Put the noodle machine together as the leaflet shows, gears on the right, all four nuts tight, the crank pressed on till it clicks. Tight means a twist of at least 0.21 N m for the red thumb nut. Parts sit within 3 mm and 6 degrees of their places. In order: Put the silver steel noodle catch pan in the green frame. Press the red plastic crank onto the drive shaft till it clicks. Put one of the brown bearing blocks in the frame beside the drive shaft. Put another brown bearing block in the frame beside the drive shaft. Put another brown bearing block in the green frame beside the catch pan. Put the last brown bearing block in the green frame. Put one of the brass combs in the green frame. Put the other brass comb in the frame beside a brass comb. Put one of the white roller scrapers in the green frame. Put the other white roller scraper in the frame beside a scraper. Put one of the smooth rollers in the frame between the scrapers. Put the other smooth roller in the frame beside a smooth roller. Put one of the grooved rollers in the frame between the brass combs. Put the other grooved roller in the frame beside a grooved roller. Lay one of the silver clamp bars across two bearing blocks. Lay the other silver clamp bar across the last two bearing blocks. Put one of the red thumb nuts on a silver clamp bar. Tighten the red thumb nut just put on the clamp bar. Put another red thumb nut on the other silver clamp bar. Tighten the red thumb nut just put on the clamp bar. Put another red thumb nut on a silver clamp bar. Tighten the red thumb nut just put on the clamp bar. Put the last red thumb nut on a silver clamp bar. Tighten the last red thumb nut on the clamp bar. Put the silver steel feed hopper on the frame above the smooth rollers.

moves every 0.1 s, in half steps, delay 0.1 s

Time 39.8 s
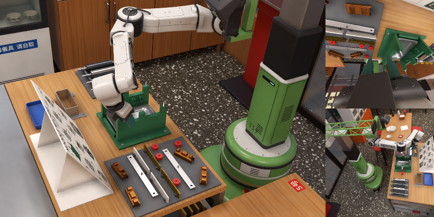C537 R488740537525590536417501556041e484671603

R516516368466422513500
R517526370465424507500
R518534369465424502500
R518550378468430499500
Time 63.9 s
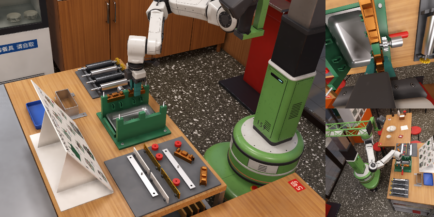C537 R490759613500600501452500588025e518687693

R501500502
hold
hold
hold
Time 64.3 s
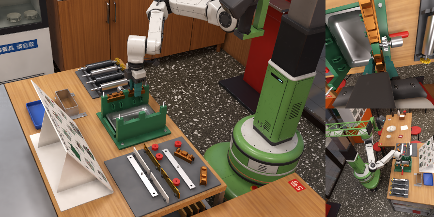C537 R491759613501600500452500588037e518687693

R500488500
R501470497
R506446490501498502500
R516428478500494500500e484450490
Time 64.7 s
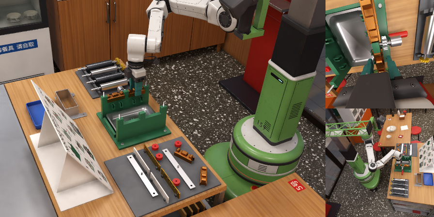C537 R491757613501600500452500588040e518686694

R532432452500486500500
R552450422500478500500
R566470401500472500500
R565480395500472500500
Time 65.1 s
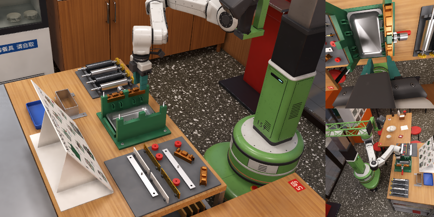C537 R497744603500600500444500583040e512678688

R566488392499472498500e443500397
R569492393499472498500e448500385
R573494397500470500500e455500381
R580496401500470500500e463504380
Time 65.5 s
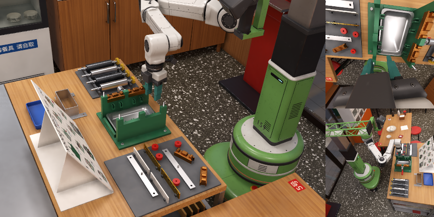C537 R511741581500600500428500569040e500678666

R582498402497472499500e474504374
R582498402497472499500
R580500401500472500500
R577504400500470500500
